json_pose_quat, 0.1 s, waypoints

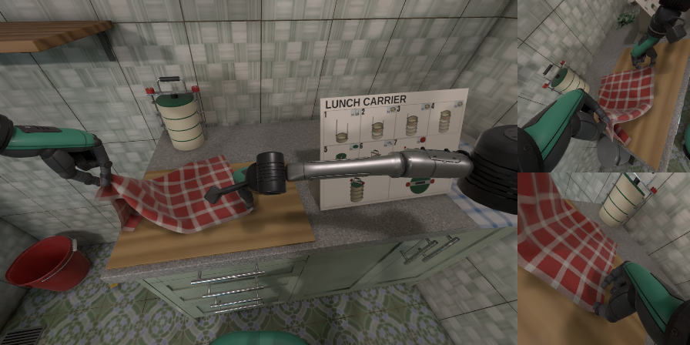R 440 40 945, 3 1 -100, 90 43 3, 18, tips 15 24 124, 15 70 126, 6 43 74, -10 41 66, -21 39 60. L 362 303 1100, -1 -2 -100, -88 48 0, 0, tips 8 -46 121, 18 -50 124, 7 -46 62, -11 -43 55, -22 -42 51. Base. Head 0 40. Camera 114 0 1364, 72 0 -69, 0 -100 0
{"right": {"position": [0.440, 0.040, 0.945], "rotation": [0.010, 0.532, 0.847, 0.014], "gripper": 0.018, "thumb": [0.015, 0.024, 0.124], "index": [0.015, 0.070, 0.126], "middle": [0.006, 0.043, 0.074], "ring": [-0.010, 0.041, 0.066], "little": [-0.021, 0.039, 0.060]}, "left": {"position": [0.362, 0.303, 1.100], "rotation": [0.007, 0.511, -0.860, 0.005], "gripper": 0.000, "thumb": [0.008, -0.046, 0.121], "index": [0.018, -0.050, 0.124], "middle": [0.007, -0.046, 0.062], "ring": [-0.011, -0.043, 0.055], "little": [-0.022, -0.042, 0.051]}, "base": [0.000, 0.000, 0.000], "head": [0.001, 0.699]}

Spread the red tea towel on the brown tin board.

{"right": {"position": [0.440, 0.041, 0.934], "rotation": [0.010, 0.533, 0.846, 0.014], "middle": [0.006, 0.044, 0.074], "ring": [-0.010, 0.041, 0.067]}, "left": {"rotation": [0.008, 0.510, -0.860, 0.004], "thumb": [0.016, -0.056, 0.118], "index": [0.019, -0.039, 0.118], "middle": [0.006, -0.045, 0.063], "ring": [-0.010, -0.043, 0.056]}, "base": [0.000, 0.000, 0.001], "head": [0.017, 0.700]}
